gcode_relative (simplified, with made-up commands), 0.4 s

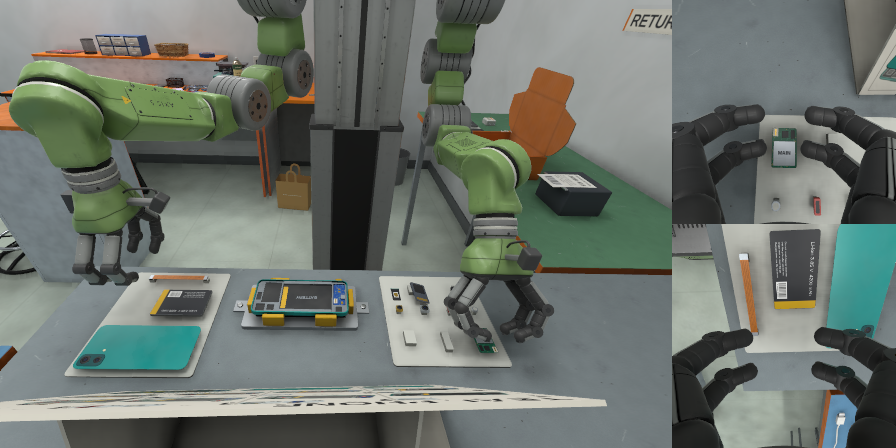R 473 -390 83, 0 0 -100, 100 0 0, 52, tips 18 -34 133, 18 34 133, -18 34 133, -18 -34 133. L 573 177 43, 61 0 -79, 0 -100 0, 33, tips 18 25 130, 18 -24 131, -18 -24 130, -18 24 130. Base. Camera 861 -71 440, -82 2 -57, 0 100 3

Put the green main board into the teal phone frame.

T1 G91 G1 X0.0 Y0.0 Z0.0 A0.0 B0.0 C0.0 S52.7
T2 G91 G1 X-1.0 Y0.0 Z-9.3 A0.0 B0.0 C0.0 S33.3
